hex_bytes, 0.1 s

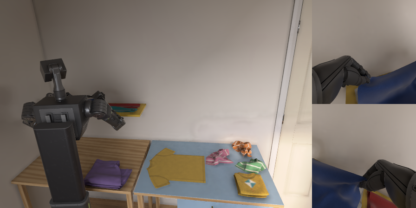R -535 651 1870, -28 80 52, 16 -50 85, 0, tips 9 35 105, 14 42 105, 3 40 106, -11 38 102, -24 40 92. L -775 652 1913, 72 65 24, -15 49 -86, 0, tips 13 -34 106, 20 -41 105, 6 -40 106, -8 -36 47, -18 -35 43. Base. Camera 1906, -2 36 93, 100 5 0

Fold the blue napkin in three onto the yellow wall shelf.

8137C27E0800800800FFF80080080080080080080080080080080080080080080081383D7EF800800800FFF800800800800800800800800800800800800800800800800800800
